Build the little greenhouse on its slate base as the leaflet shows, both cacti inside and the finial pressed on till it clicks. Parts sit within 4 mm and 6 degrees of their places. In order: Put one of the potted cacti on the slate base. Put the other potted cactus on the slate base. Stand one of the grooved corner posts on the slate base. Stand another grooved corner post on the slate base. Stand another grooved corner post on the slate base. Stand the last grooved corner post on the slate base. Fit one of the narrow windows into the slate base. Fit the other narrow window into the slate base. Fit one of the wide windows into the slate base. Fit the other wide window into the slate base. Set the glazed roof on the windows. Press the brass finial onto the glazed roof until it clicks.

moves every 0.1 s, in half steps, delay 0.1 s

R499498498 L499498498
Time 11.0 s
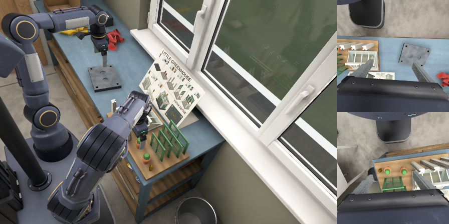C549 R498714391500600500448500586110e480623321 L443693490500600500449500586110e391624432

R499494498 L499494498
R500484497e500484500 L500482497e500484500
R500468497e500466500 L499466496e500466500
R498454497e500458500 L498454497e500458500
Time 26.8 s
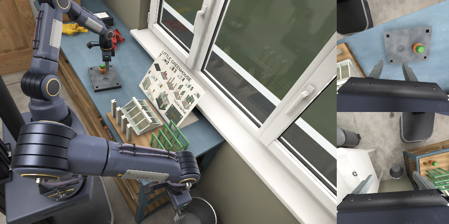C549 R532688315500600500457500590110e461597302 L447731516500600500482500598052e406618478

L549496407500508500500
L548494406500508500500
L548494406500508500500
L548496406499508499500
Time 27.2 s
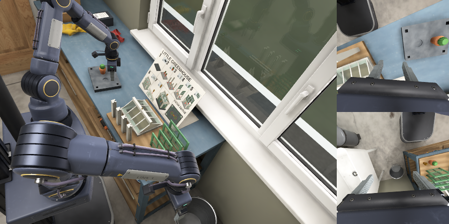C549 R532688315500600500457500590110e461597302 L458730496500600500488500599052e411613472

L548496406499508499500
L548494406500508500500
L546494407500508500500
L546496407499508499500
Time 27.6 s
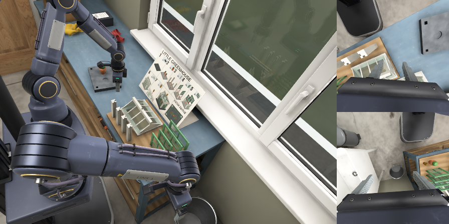C549 R532688315500600500457500590110e461597302 L469729475500600501494499600052e419611467

L548496406499508499500
L548496406500508500500
L548496406500508500500
L546494407499508499500e548508481
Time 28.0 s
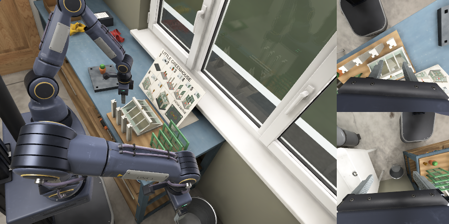C549 R532688315500600500457500590110e461597302 L480729454500600501500499600052e429611462

L548494409499508499500e550510479
L548496409500508500500
L549496404500508500500
L549494404499508499500
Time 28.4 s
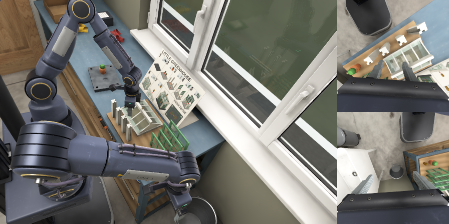C549 R532688315500600500457500590110e461597302 L491728434500600501506499600052e441613455

L548494406499508499500
L546496407500508500500
L548496406500510500500
L546496407500508500500
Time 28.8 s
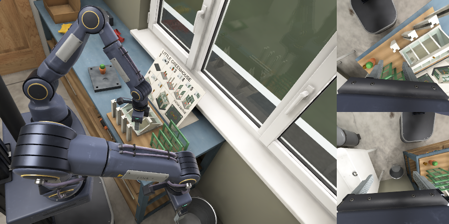C549 R532688315500600500457500590110e461597302 L502727413500600501512499599052e453616445

L545502409499508499500
L543516413499508499500
L538540424499506499500e557550453
L529568444499504499500
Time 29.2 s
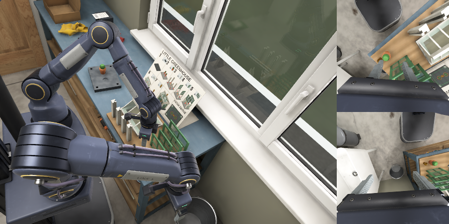C549 R532688315500600500457500590110e461597302 L512731394500600500518500598052e464624433

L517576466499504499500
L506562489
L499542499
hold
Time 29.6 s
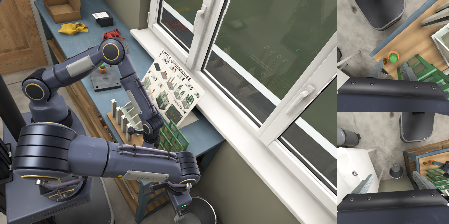C549 R532688315500600500457500590110e461597302 L514745389500600500519500598052e472633428

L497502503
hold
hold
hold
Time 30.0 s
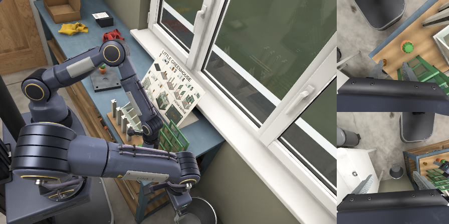C549 R532688315500600500457500590110e461597302 L514745389500600500519500598052e472633428

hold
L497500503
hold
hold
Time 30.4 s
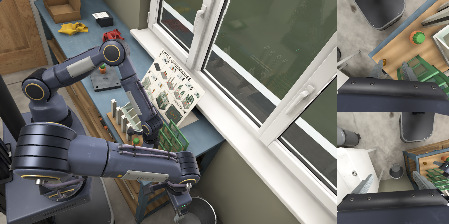C549 R532688315500600500457500590110e461598302 L514746390500600500519500598052e472633428

hold
L487498513
L476496529
L464494549
L453492563
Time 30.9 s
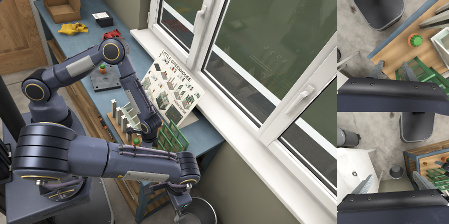C549 R532688315500600500457500590110e461597302 L511745394500600500519500598052e469630432

L448492567
L451494564
L465502548501500501500
L478510529
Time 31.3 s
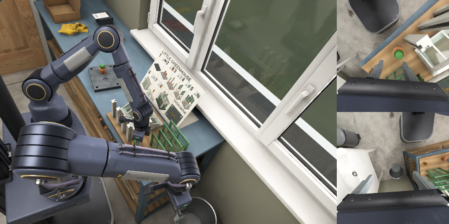C549 R532688315500600500457500590110e461597302 L501744408501600500519500598052e463625440

L489508511
hold
hold
hold
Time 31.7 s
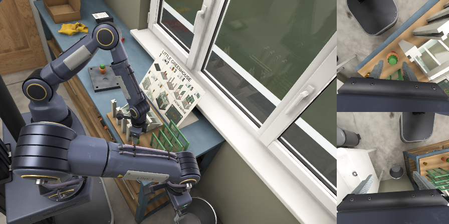C549 R532688315500600500457500590110e461598302 L500746410500600500519500598052e463625441

L499512501
L500528500
L500546500
L499552499e528536495
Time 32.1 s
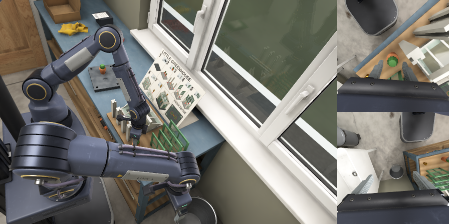C549 R532688315500600500457500590110e461597302 L500751410500600500519500598052e466629439

L497548500
L497534503
L499516501
hold
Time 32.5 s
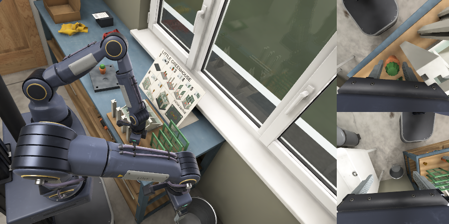C549 R532688315500600500457500590110e461597302 L500759410500600500519500598052e470634438

L497498500
L497500500500500500478
hold
hold
hold
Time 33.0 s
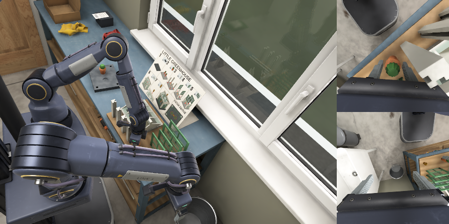C549 R532688315500600500457500590110e461597302 L500760410500600500519500598052e470634438

hold
hold
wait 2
L499474501
L499448501
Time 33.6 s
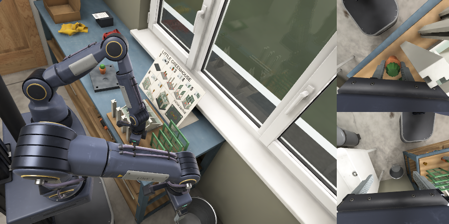C549 R532688315500600500457500590110e461597302 L500759410500600500519500598040e469633439

L497422500
L496402501
L496392501
L496390504
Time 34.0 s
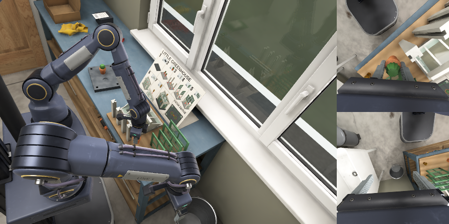C549 R532688315500600500457500590110e461597302 L500741410500600500519500598040e458621442

L488394517500500500500
L480404534
L468426559
L458456580
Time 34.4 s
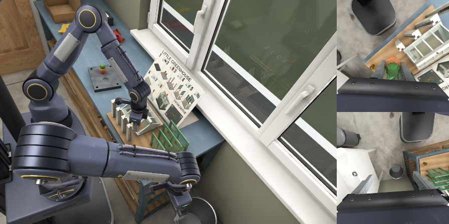C549 R532688315500600500457500590110e461597302 L497718415501600500519500598040e442610448

L452486591e434486544
L449506594
L451518596
L451522596
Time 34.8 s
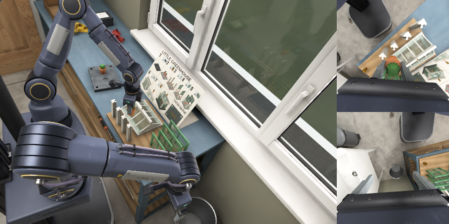C549 R532688315500600500457500590110e461597302 L487717435500600500519500598040e429608457

L449522594
L448522596
L449522594
L451522596
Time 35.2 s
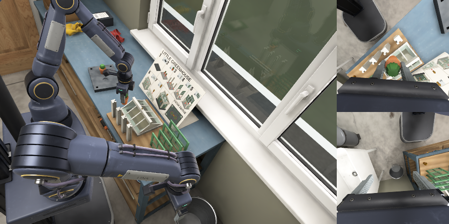C549 R532688315500600500457500590110e461597302 L476722456500600500519500598040e420608463

L449522597
L449520594
L449520594
L451520593
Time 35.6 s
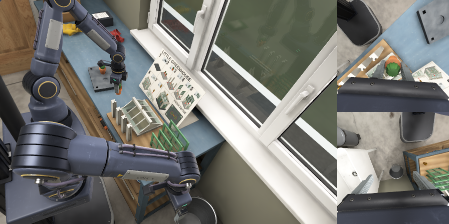C549 R532688315500600500457500590110e461597302 L465727478500600500519500598040e413610468

L451522593
L449522594
L449522594e477530536
L451522593
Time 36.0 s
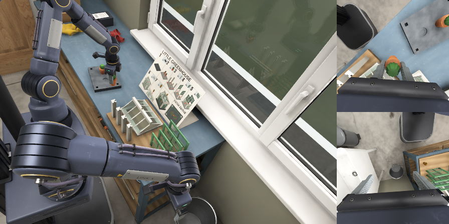C549 R532688315500600500457500590110e461597302 L455732499500600500519500598040e408616475

L451522593
L451522593
L449526594501500501500
L457536584
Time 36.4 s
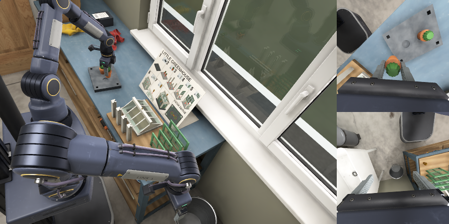C549 R532688315500600500457500590110e461597302 L444737520500600500519500598040e404624483

L471558556
L487578524
L496568504
L499546499
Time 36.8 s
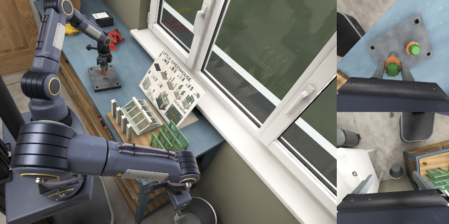C549 R532688315500600500457500590110e461597302 L439752530499600500519501598040e405635491

L500522497
hold
L500498497
hold
